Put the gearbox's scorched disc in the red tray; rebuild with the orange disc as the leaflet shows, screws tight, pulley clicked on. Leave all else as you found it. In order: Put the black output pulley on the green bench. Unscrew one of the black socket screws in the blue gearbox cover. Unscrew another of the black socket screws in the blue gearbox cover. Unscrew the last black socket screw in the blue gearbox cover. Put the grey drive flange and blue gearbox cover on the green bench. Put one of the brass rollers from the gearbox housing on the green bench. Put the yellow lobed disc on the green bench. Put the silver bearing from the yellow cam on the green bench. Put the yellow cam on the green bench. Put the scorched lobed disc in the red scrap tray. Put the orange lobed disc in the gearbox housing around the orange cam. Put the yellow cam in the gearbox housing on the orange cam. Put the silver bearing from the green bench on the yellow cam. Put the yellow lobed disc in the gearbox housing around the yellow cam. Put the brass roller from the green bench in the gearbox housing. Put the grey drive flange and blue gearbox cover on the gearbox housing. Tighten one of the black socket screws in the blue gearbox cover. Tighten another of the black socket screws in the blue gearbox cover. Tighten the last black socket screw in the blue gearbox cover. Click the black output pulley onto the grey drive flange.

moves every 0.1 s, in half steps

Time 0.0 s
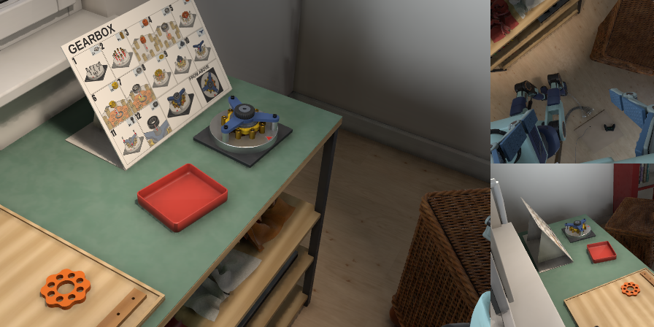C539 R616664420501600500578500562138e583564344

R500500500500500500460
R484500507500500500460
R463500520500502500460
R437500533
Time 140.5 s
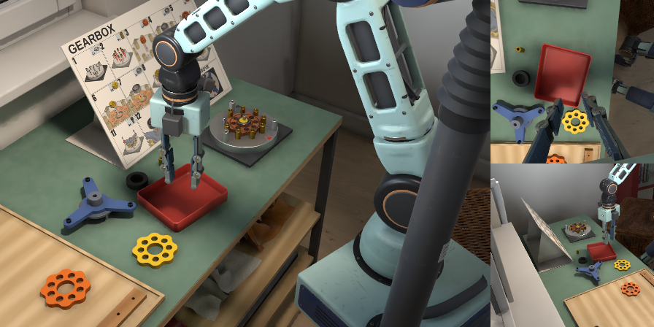C539 R480697484500600499596500473040e538573445

R540502596502498500500
R540500594502496500500
R540500596
R542500594500498500500
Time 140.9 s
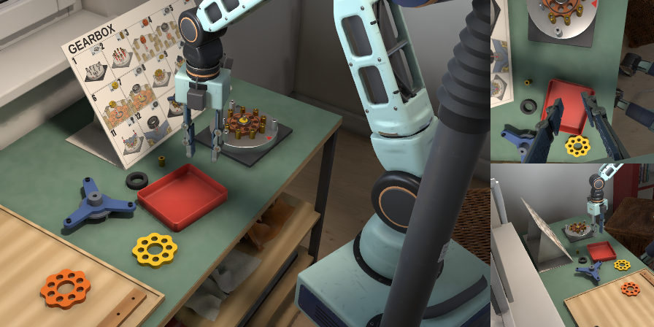C539 R489697505500600500597500475040e539575453

R542500594500496500500
R542500596
R542500594502498500500
R540500594502496500500
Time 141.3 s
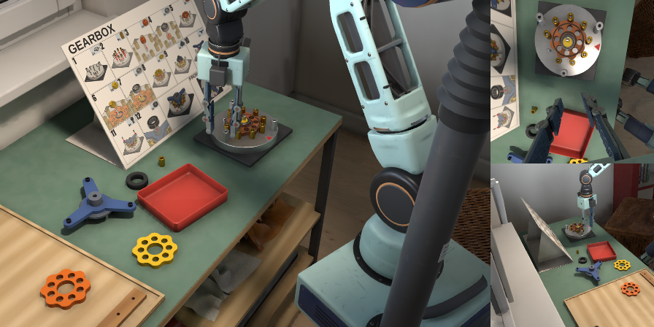C539 R499697526500600499597500477040e539579464

R540500594
R540506594502498500500
R538514586502498500500
R529526563502498500500
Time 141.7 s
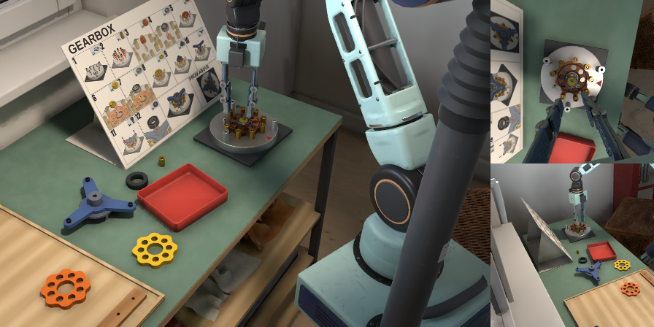C539 R508698546500600499598500479040e540586475

R516534535502498500500
R507524514
hold
R500500500
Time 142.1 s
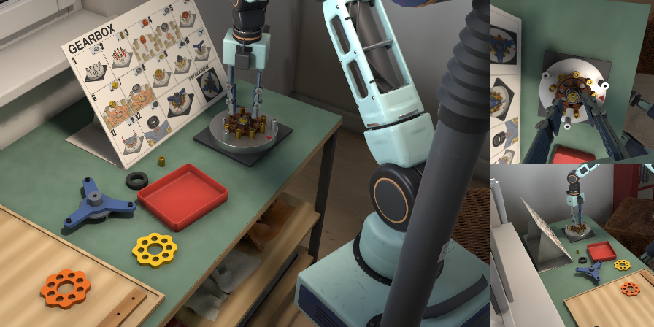C539 R510703551500600500598500480040e540590480

hold
R500502500
R500510498
R500522500
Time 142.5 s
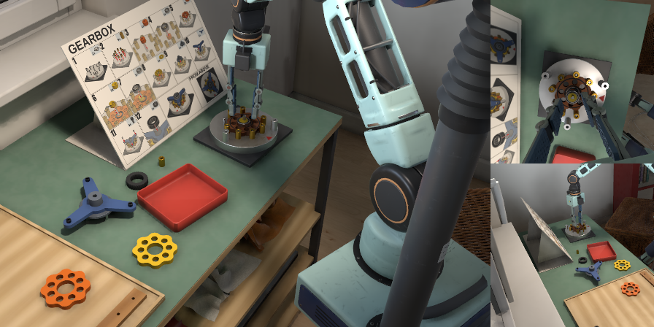C539 R510704551500600500598500480040e540590480

R500528500
R500528500
R500518500
hold
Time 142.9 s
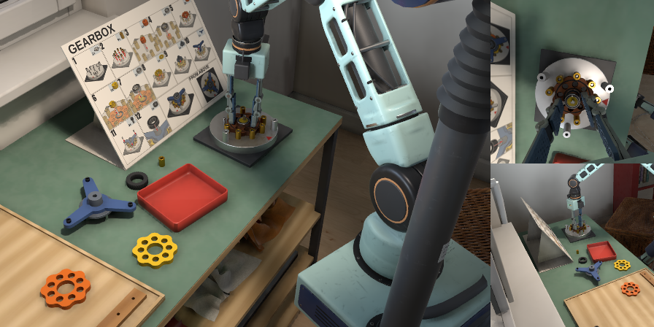C539 R510710551500600500598500480040e539592481

hold
R500498500500500500460
hold
hold
